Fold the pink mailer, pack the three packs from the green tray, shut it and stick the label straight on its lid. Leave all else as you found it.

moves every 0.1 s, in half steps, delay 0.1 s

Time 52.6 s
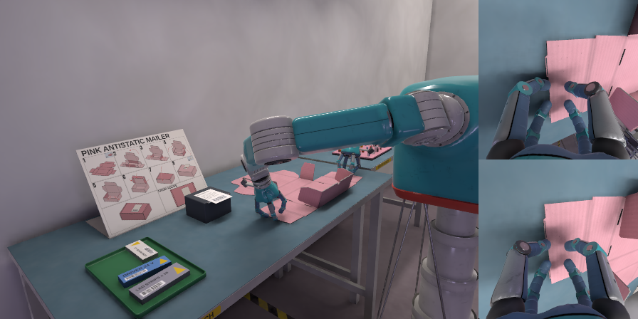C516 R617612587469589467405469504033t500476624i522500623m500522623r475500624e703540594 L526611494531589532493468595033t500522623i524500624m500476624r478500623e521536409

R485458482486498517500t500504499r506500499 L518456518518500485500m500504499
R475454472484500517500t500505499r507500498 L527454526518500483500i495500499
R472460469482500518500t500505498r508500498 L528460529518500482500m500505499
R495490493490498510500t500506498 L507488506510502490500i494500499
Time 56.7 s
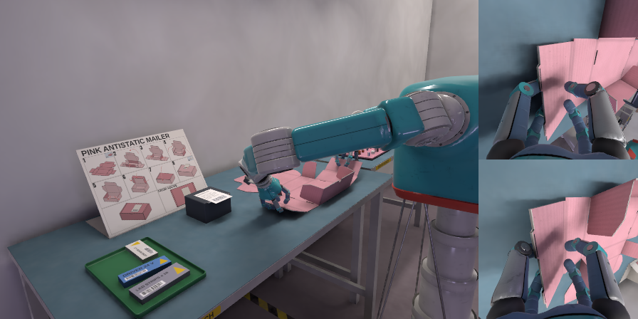C516 R613606586467588467406467505030t500478623i522500623m500522623r478500623e701538594 L532610505541581542489459590030t500522623i522500623m500478623r479500623e521541415

hold
hold
L509488506497500503500
L515478514494500507500
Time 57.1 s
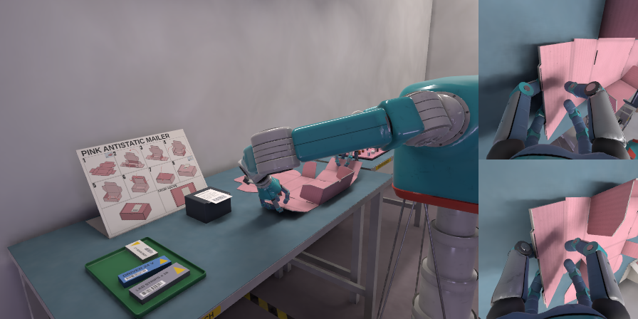C516 R613606586467588467406467505030t500478623i522500623m500522623r478500623e701538594 L533608506540582541489460591030t500522623i522500623m500478623r479500623e521540415

R496500499497498503500 L522474519492500508500
R488498497495498503500 L526472522487500512500
R477478483506498493500 L529464527480500516500
R470456471519500480500 L532452532474502523500
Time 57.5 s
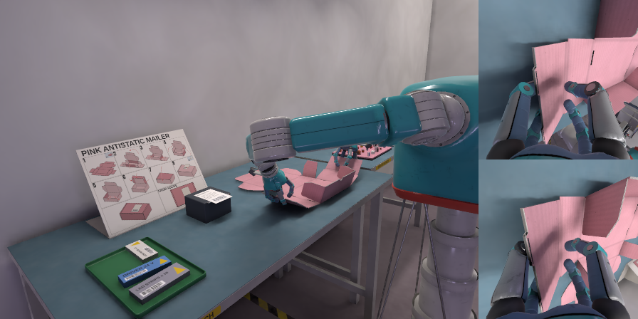C516 R610603584470590469405470503031t500478623i522500623m500522623r478500623e698538594 L538602511530590530493470595031t500522623i522500623m500478623r479500623e520533423

R462448459529500470500 L537448537469502530500
R459452454536500465500t500501499 L542452542464500535500
R453456451536500469500 L547456549466500533500m500501500
R450460448528500473500e393462474 L548462552471500528500m500502500
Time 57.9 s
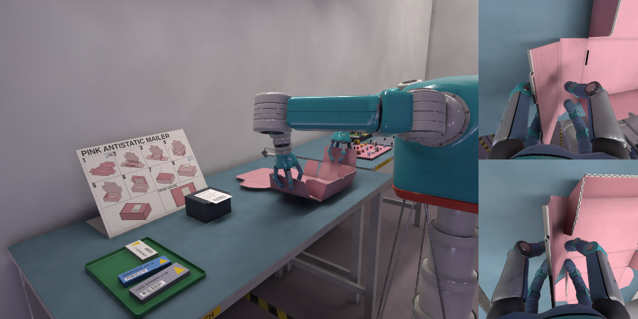C516 R602595576490599490401490498031t500478623i522500623m500522623r478500623e679528593 L545594519510599510498491600031t500522623i523500623m500477623r479500623e525522445

R447468443518500482500e399468467 L553470555482500518500
R444476438510502490500t500502500e412482464 L559476558490500510500
R440490436r502500499 L562490561i498500499
R446504439 L559504558
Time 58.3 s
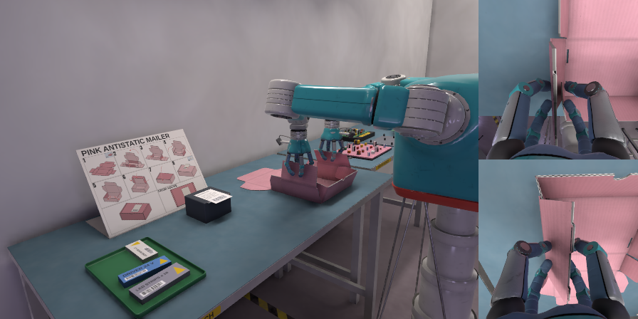C516 R590590564500600500400500499030t500479623i522500623m500522623r477500624e659524586 L558589531500600500498500600031t500522623i522500623m500478623r479500623e535518464

R464506459 L537506537
R482502480 L515502516
R497498495t500502499r504500499 L502498500
R508494508i499500500m500498499r505500499 L492494490m500502499
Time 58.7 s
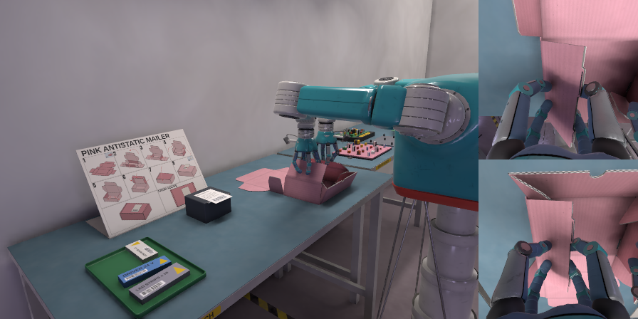C516 R586591559500600500400500499032t500478623i522500623m500523624r476500624e653525583 L562591536500600499498501600031t500522623i522500623m500478624r479500623e539520470

R532490532 L471490465502500498500
R555490555497500503500 L449488442505500497500
R566500564495500505500t500499500r503500499 L441496434505500495500
R566508564492500507500 L440508436506500493500i500500501
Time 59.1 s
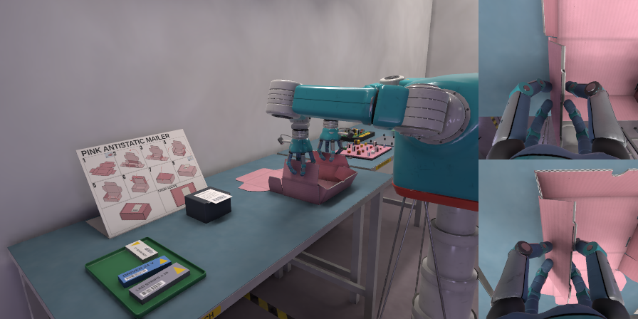C516 R595590568498600498400498499029t500479623i522500623m500521623r480500623e666524589 L553589526502600502498498600030t500522623i521500623m500479623r479500623e531518457

R559512558487500513500 L445512441513500487500m500499500
R550506550482500518500m500501500r499500500e593508525 L454506449518500482500
R537478535484498515500r498500501 L467476462516500485500
R524446522489498512500 L479448475513500488500
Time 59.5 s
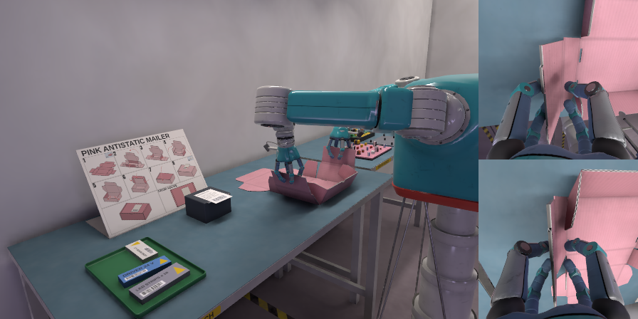C516 R606589579486598486401486499030t500478623i522500623m500522623r480500623e684525594 L542588515514598514497486599030t500522623i521500624m500478623r479500623e523520439

R513434513490500508500r498500501 L489434485510500492500
R511438506492494507500t500495500i505500500m500504500r494500500 L493438492506500493500
R508460493506458510500t500487500i513500500m500513500r486500500 L493462505500496498500
R506484481520420511500t500479500i521500500m500521500r479500500 L488486516495492503500e507486524
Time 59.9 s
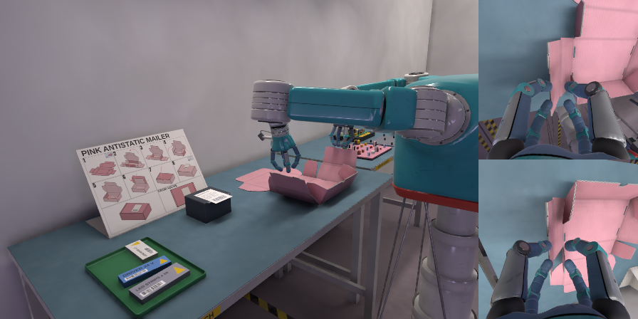C516 R608579580483597482403480486039t500473623i526500623m500526623r474500623e690521595 L540578514517597518496483598031t500522623i521500624m500478623r479500623e522516433

R506496464526402510500t500480500i521500500m500521500r479500500e488496499 L483498529492492507500
R507496450526398510500e488488497 L478500542492492507500
R507496440526398510500 L474500552494492507500
R506498434528400510500 L471502555492492507500
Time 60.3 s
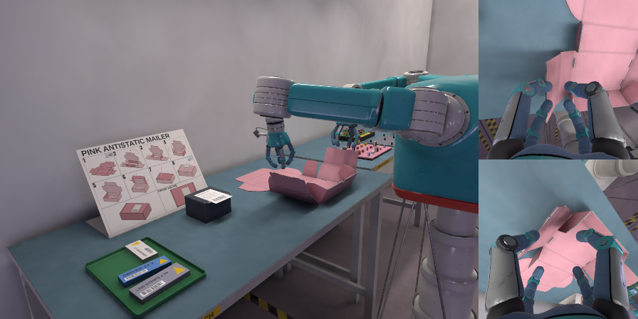C516 R609579569486599491450485415078t500454623i546500623m500546623r454500623e687520594 L535579524512599513489488599031t500522623i521500624m500478623r479500623e525516444

R501494431528398510500 L471498557492490508500
R497502430525406510500 L474506554492490508500
R484520423516442510500 L474526554500502498500
R474540414510480512500 L476546554507516485500
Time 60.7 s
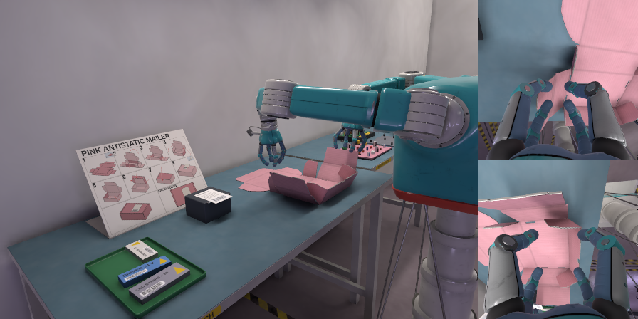C516 R607582553480598498503499400079t500453623i546500623m500546623r454500623e680521593 L529583537511599510488492599031t500522623i521500624m500478623r479500623e531520458

R467550419504498511500 L477558548511520480500
R468550430503500507500 L481554539512518484500
R483530457501500504500 L491532521508510492500
R495508485
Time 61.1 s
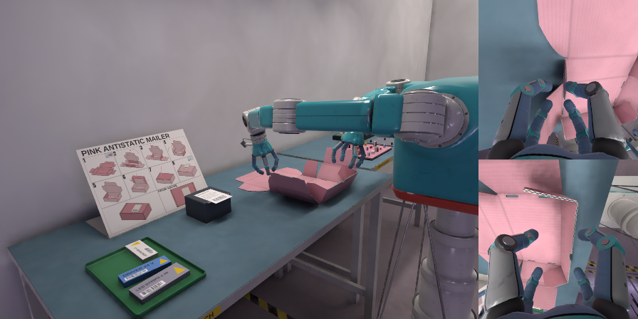C516 R601590541476597499504500400079t500453623i546500623m500546623r454500623e668529590 L526593544523596513497487599031t500522623i521500624m500478623r479500623e538532468

L500496498
hold
hold
hold
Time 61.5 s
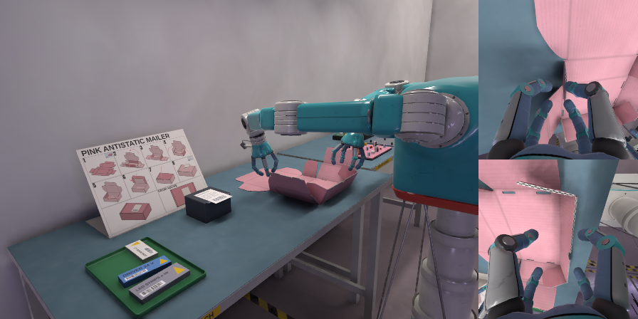C516 R601590541476597499503500400079t500453623i546500623m500546623r454500623e668529590 L526593544523596514497486599031t500522623i521500624m500478623r479500623e538532468

hold
R502498500
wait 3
R504516501e504506501 L514504511498500502500
R507536504e506514501 L526512520
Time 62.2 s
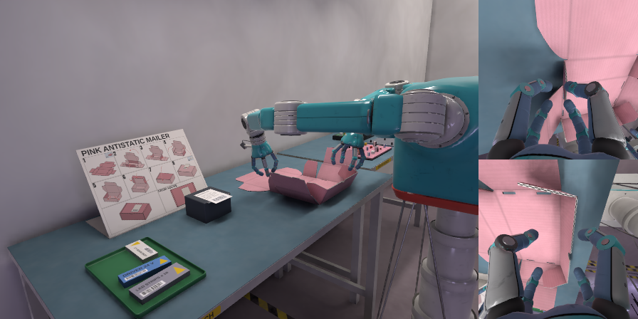C516 R602592541476597499503500400079t500453623i546500623m500546623r454500623e669530590 L527593545523596513497487599031t500522623i521500624m500478623r479500623e539532470

R511550505e504526499 L527524518
R511554505e508534500 L516536510
R507544504e508530500 L509538504
R508530502 L508532502500500502500t500495500i495500499m500504500r504500500
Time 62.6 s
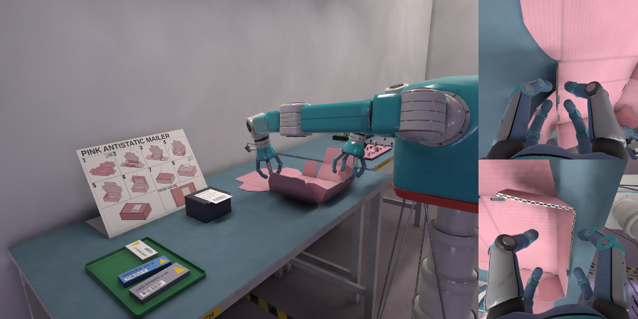C516 R603602542476597499503500400079t500453623i546500623m500546623r454500623e670536590 L531599547523597513497488599031t500522623i521500624m500478623r479500623e543536473

R506514499 L504516501i494500499r505500500
R502502498 Lt500495500i494500500m500505500r505500500
Lt500495500i495500500m500505500r505500500
Lt500495500i495500500m500505500r505500500
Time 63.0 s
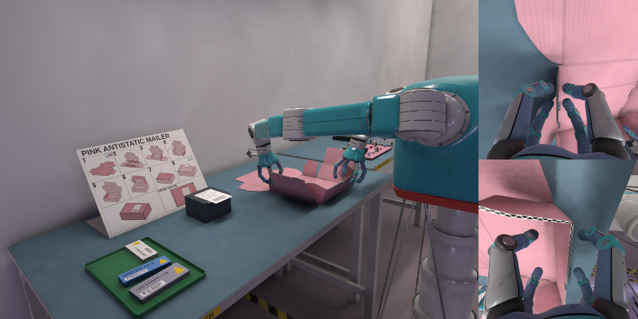C516 R604605543475597499503500400079t500453623i546500623m500546623r454500623e671537590 L531603548522597512497488599021t500517623i516500623m500482623r483500623e544537474

Lt500495500i494500500m500505500r505500500
Lt500495500i495500500m500505500r506500500
Lt500495500i495500500m500505500r506500500
Lt500495500i494500500m500505500r506500500
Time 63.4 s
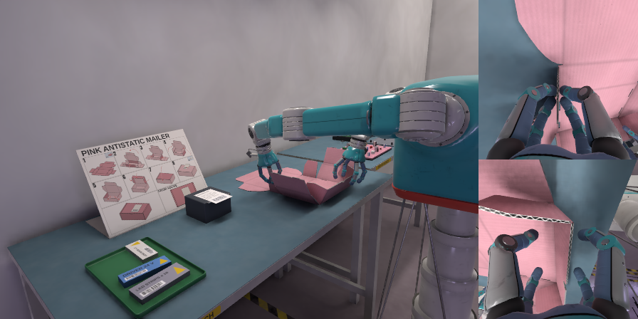C516 R604605543475597499503500400079t500453623i546500623m500546623r454500623e671537590 L531603548522597513497488599009t500510624i511500624m500488623r489500624e544537474

Lt500500499i499500500m500505500r506500500
Lt500498499i496500498m500502499r503500498
Lt500487492i481500488m500517489r518500488
Lt500477485i468500475m500529477r530500475
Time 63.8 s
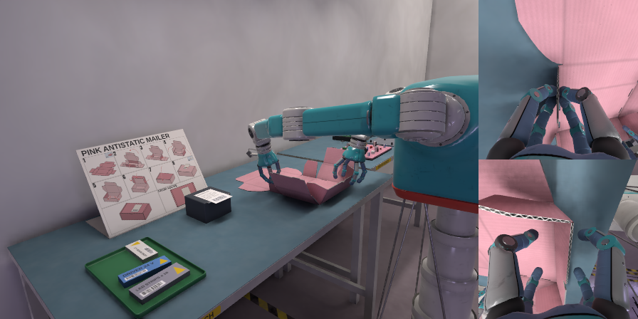C516 R604605543475597499503500400079t500453623i546500623m500546623r454500623e671537590 L531603548522597512497488599005t500508623i509500624m500491623r492500624e544537474

Lt500473478i463500464m500535467r536500465
R500496502 L502496498t500474479i464500466m500533469r535500467
R487492513 L509492496503500513500t500475480
R472488527 L516488493507500526500
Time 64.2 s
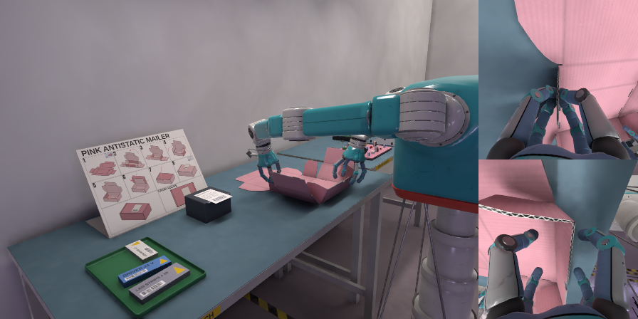C516 R603605544475597499503500400079t500453623i546500623m500546623r454500623e670536590 L532603548518597513498487599001t500506622i507500623m500492622r493500623e542536472

R472488525 L523486489511498535500
R482490517 L529486488513496542500
R489490512 L536486485514496546500
R497490503 L543490483517492553500
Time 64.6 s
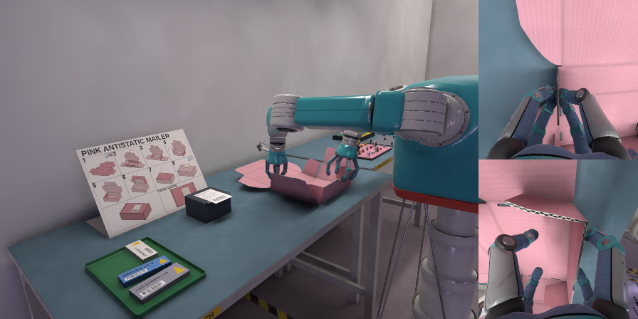C516 R598603548476597499504500400081t500453623i547500623m500548623r454500623e669535590 L536600546487597522501477597001t500507622i508500623m500492622r493500623e536525465

R508490492 L547496482520488560500
R517476489 L551500481523486564500
R519424506 L551504483528480570500
R520390521498500502500m500498501 L546510486529478564500
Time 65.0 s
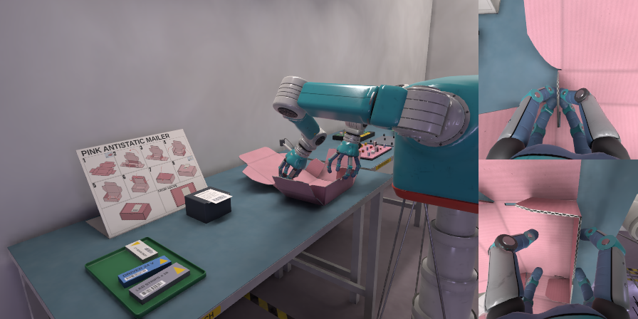C516 R601592549475597499503500400080t500453623i547500623m500547623r454500623e672530591 L546599542437570534504459591001t500507622i507500623m500492622r493500623e543519474

R513422515m500499500 L531510490520486539500
hold
R500498500
Lm500532471
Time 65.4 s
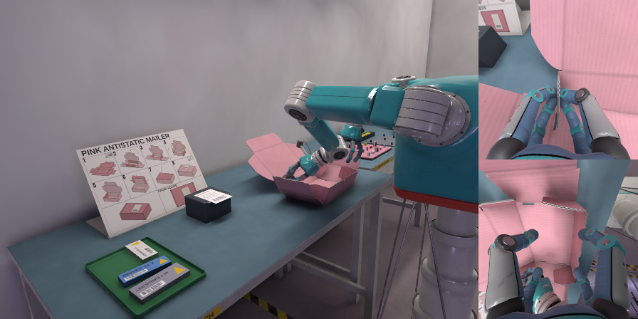C516 R602586550475597498504499400079t500453623i547500623m500546623r454500623e675525592 L548599541428560536505454589002t500507623i507500623m500492622r493500623e549522479

R502498500
hold
R500496500 Lt500476481i466501469m500531473r534501469
R517484514 L509510498496492491500t500479485i470501475m500527479r530501475
R538468533498500498500 L515514497492484482500t500482488i473501479m500524483r527501479
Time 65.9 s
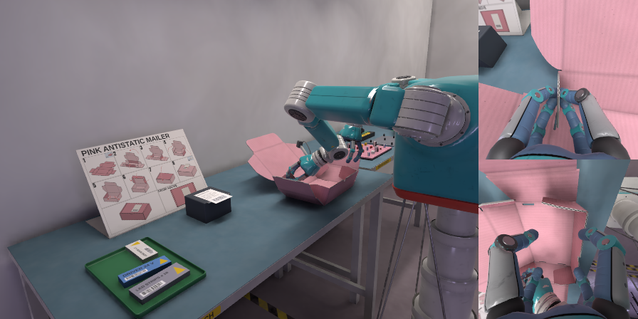C516 R603585552475597498504499400079t500453623i547500623m500546623r454500623e677524593 L548599541429562533502455589002t500507623i507500623m500492622r493500623e549522479

R555462549497500495500 L520520492494480480500t500483489i476501481m500522485r525501481
R565464559497500495500 L525528487500480482500t500484489i477501483m500520486r523501483
R576478572496500499500 L526534483505482479500t500484490i478500485r522500485
R586496583495500503500e628482495 L522540482508484473500t500485490i479500485m500520486r521500485
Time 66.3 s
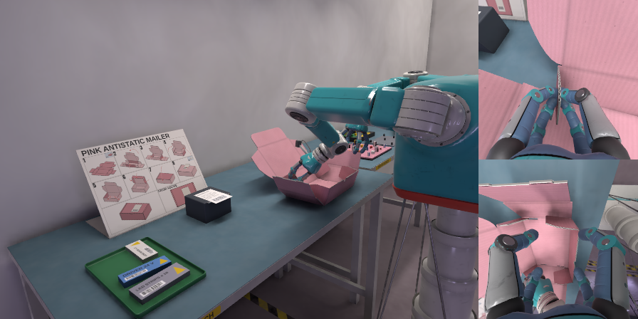C516 R615578562477597497503497400079t500453623i547500623m500546623r454500623e697519595 L552600540432569525487455589003t500508623i507500623m500492622r493500623e549524480

R589508587492498507500e631482484 L516544483508490471500t500485491i480500486m500519487r521500486
R585518580487496512500 L507544485506496473500r521500486
R573544561482494527500 L500538490502500480500i480500487m500518488r521500486
R557572539478490542500
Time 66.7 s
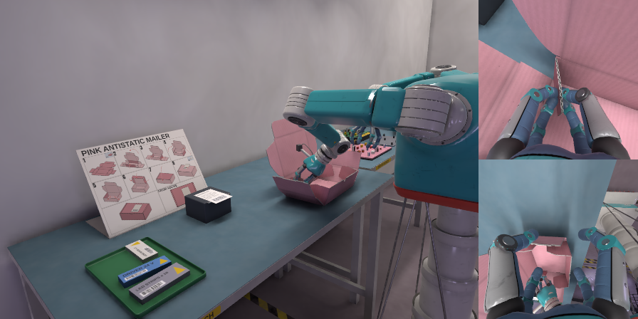C516 R636583580466593486507487401079t500453623i547500623m500546623r454500623e725517589 L556604537443578527475453584002t500508623i508500622m500492622r492500623e545526476

R534556524486494534500 L492524500497500493500
R510522512497498516500 L490524500t500486492m500517489r520500487
hold
hold
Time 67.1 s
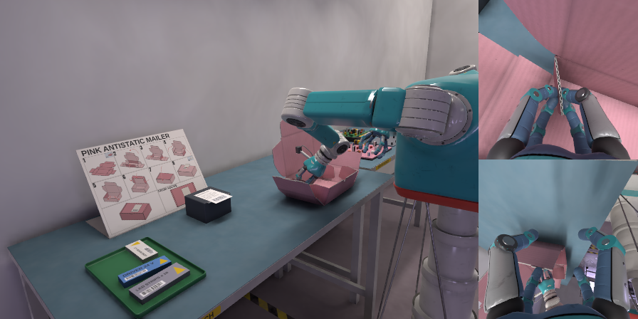C516 R640591583452585479512483402079t500453623i547500623m500546623r454500623e733518586 L556605537444578527474453584002t500508623i508500622m500492622r492500623e545527476

Li480500488
R500498498
hold
R498500500
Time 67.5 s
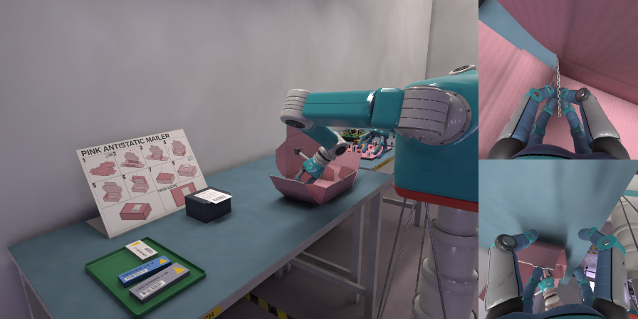C516 R640591583452585479512483402079t500453623i547500623m500546623r454500623e733518586 L555606537444579527474453584002t500507622i508500623m500492622r492500623e545527476

hold
hold
R499514496500500502500t500502500i498500500m500498500r502500500
R498528489499500506500t500504500i495500500m500494500r506500500
R495536487500498508500t500502500i498500500m500498500r502500500
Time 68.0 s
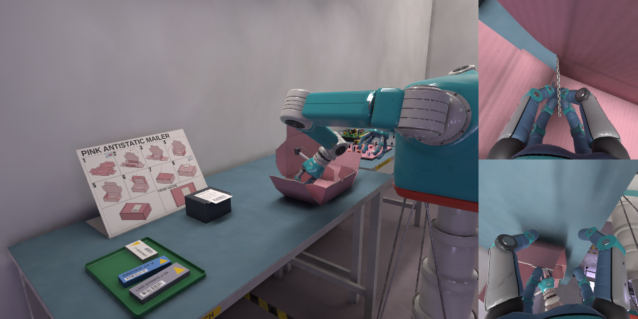C516 R640594581450584478513482402076t500455623i545500623m500545623r455500623e733520586 L555606537444579527474453584002t500507622i508500623m500492622r492500623e545527476

R487536483500498510500t500502500i497500500m500497500r503500500 Lt500488493i481500488m500516490r518500488
R468528466498496518500t500501500i499500500m500499500r501500500
R451520452497494524500t500498500i502500500m500503500r497500500
R448516450498492526500t500495500i505500500m500506500r494500500e475532513
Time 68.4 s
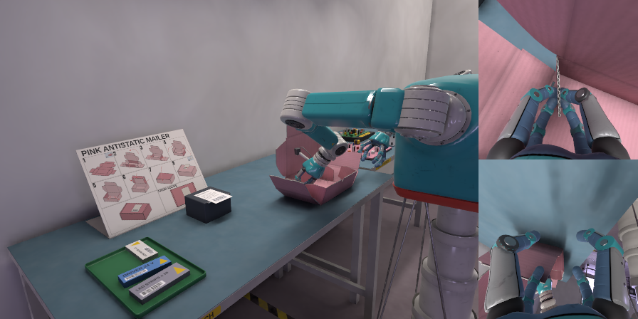C516 R635600576442578476517483403072t500457623i543500623m500542623r457500623e730527588 L555606537444579527474453584002t500507622i508500623m500492622r492500623e545527475

R452512450502492527500t500496500i504500500m500505500r495500500e479532510
R451508452500492529500t500495500i506500500m500506500r494500500e478540507
R451508454498490528500t500498500i503500500m500503500r496500500 Li481500489r518500489
R449508460501490525500r495500500
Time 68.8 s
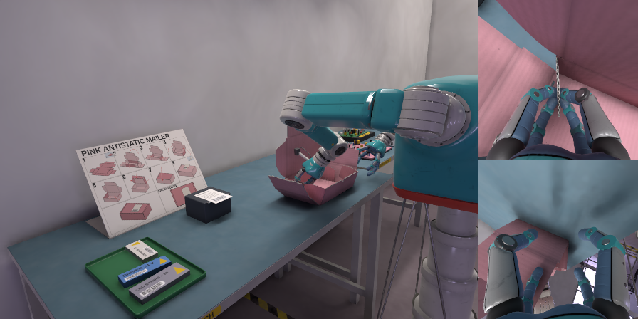C516 R622602564427562471527487405085t500451623i549500623m500549623r455500623e725535589 L555606537444579527474453584002t500507622i508500623m500492622r492500623e544527475

R450504466506494520500t500501500i499500500m500499500r498500500
R456500476510498512500t500505500i493500500m500493500r505500500 Li481500488
R460496485513502507500t500510499i487500499m500486499r513500498
R462496494514504503500t500514498i481500497m500480497r518500496
